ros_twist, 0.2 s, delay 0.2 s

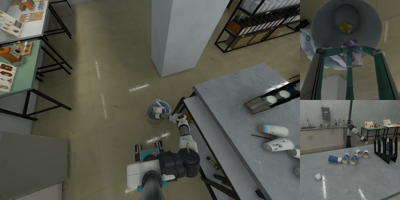R 647 -177 373, 34 2 -94, 58 79 22, 7, tips 0 -8 198, 9 5 199, -10 5 198. Base. Head -9 63. Camera 143 -16 1764, 44 -7 -89, -15 -99 0

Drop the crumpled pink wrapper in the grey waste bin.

twist: {linear: {x: 0.000, y: 0.000, z: 0.000}, angular: {x: 0.00, y: 0.00, z: 0.00}}
gripper: {position: 0.103}
thumb: {thumb_x: 0.000, thumb_y: -0.058, thumb_z: -0.002}
index: {index_x: 0.058, index_y: 0.033, index_z: -0.003}
middle: {middle_x: -0.053, middle_y: 0.032, middle_z: -0.002}
cmd_vel: {linear: {x: 0.000, y: 0.000}, angular: {z: 0.00}}
head: {pan: 0.00, tilt: 0.00}
